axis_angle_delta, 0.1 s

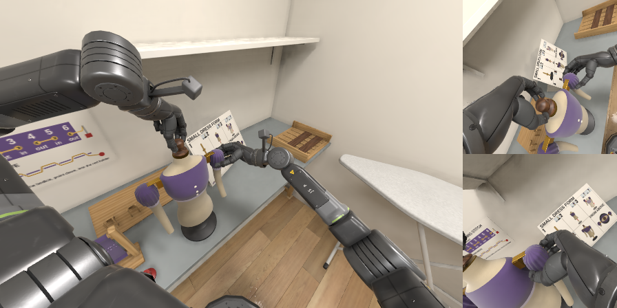R 432 265 320, -56 76 -34, 81 59 -2, 49, tips 15 15 124, 21 79 125, 4 78 125, -13 73 121, -28 74 109. L 320 318 447, 0 0 -100, -91 -41 0, 32, tips 15 -23 124, 24 -70 125, 6 -70 125, -10 -40 66, -22 -39 60. Base. Camera 69 40 690, 70 33 -63, 42 -91 0

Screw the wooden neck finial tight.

right position: 0.0 -0.1 0.0; gripper: 3.4; thumb: 0.1 1.7 -0.3; index: 0.0 -1.0 -0.1; middle: 0.0 -0.4 -0.1; ring: 0.0 -0.2 0.0; little: 0.0 0.0 0.0
left position: 0.0 -0.1 0.0; rotation: 0.26 0.32 -0.91 0.1; gripper: 3.1; thumb: 0.0 -0.2 0.0; index: -0.1 0.2 0.0; middle: 0.0 0.2 0.0; ring: 0.0 0.0 0.0; little: 0.0 0.0 0.0
base: 0.0 0.0 0.0
